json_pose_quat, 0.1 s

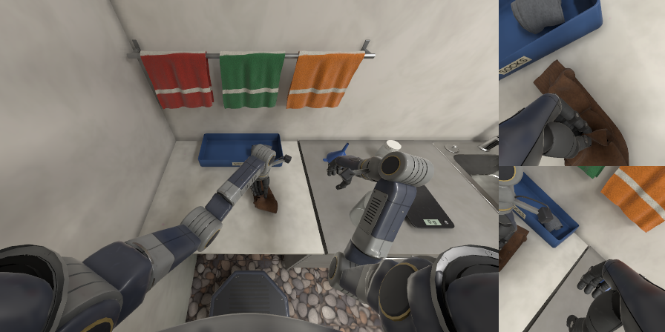R 435 -306 490, 0 0 -100, 99 14 0, 43, tips 15 18 124, 21 75 125, 4 76 125, -13 76 122, -28 78 109. L 471 -70 314, -56 -16 -81, -78 -23 59, 0, tips 14 -39 125, 22 -51 126, 3 -50 125, -13 -47 122, -28 -49 109. Base. Head 0 52. Camera 109 -2 985, 62 0 -79, 0 -100 0
{"right": {"position": [0.435, -0.306, 0.490], "rotation": [0.001, -0.656, -0.755, 0.001], "gripper": 0.043, "thumb": [0.015, 0.018, 0.124], "index": [0.021, 0.075, 0.125], "middle": [0.004, 0.076, 0.125], "ring": [-0.013, 0.076, 0.122], "little": [-0.028, 0.078, 0.109]}, "left": {"position": [0.471, -0.070, 0.314], "rotation": [0.246, 0.761, -0.571, -0.186], "gripper": 0.000, "thumb": [0.014, -0.039, 0.125], "index": [0.022, -0.051, 0.126], "middle": [0.003, -0.050, 0.125], "ring": [-0.013, -0.047, 0.122], "little": [-0.028, -0.049, 0.109]}, "base": [0.000, 0.000, 0.000], "head": [0.001, 0.906]}

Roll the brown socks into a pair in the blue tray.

{"right": {"gripper": 0.042}, "left": {"position": [0.472, -0.070, 0.314], "rotation": [0.240, 0.763, -0.573, -0.182], "thumb": [0.019, -0.074, 0.108], "index": [0.019, -0.031, 0.116], "middle": [0.005, -0.041, 0.120]}}
